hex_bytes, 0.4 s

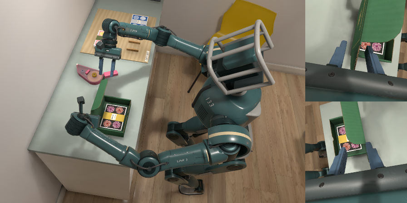R -137 873 720, -9 80 -60, -99 0 15, 40. L -186 954 532, 9 78 61, 99 0 -14, 40. Camera 1103, 7 83 55, 100 -9 0

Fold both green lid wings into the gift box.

56190F89E808713803A2271E8037337FD6D07FEA3C
